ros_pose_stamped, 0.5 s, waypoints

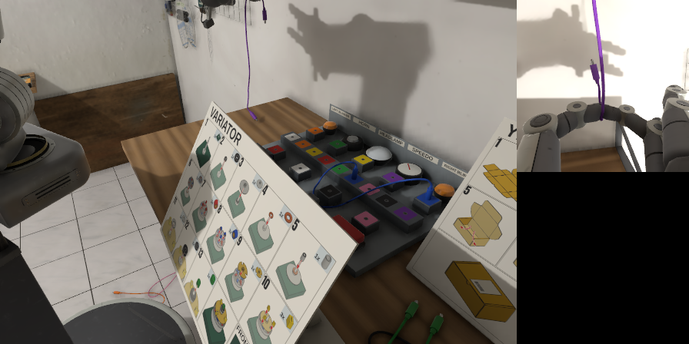R 730 -144 1240, 92 -30 -26, 32 95 4, 0, tips 0 -11 158, 30 103 174, 0 6 160, -30 95 176. Base. Camera -184 -755 1384, 69 47 -56, 54 -84 -4
pose: {position: {x: 0.7299, y: -0.1437, z: 1.2398}, orientation: {x: 0.141, y: 0.782, z: -0.085, w: 0.601}}
gripper: {position: 0.0000}
thumb: {thumb_x: 0.0000, thumb_y: -0.0111, thumb_z: 0.1584}
index: {index_x: 0.0303, index_y: 0.1026, index_z: 0.1737}
middle: {middle_x: 0.0000, middle_y: 0.0062, middle_z: 0.1599}
ring: {ring_x: -0.0303, ring_y: 0.0946, ring_z: 0.1760}
base: {forward: 0.0000, left: 0.0000, turn_left: 0.000}

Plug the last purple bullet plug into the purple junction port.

pose: {position: {x: 0.6769, y: -0.1520, z: 1.1770}, orientation: {x: 0.124, y: 0.845, z: -0.075, w: 0.514}}
thumb: {thumb_x: 0.0000, thumb_y: -0.0012, thumb_z: 0.1524}
index: {index_x: 0.0303, index_y: 0.1077, index_z: 0.1702}
middle: {middle_x: 0.0000, middle_y: -0.0087, middle_z: 0.1513}
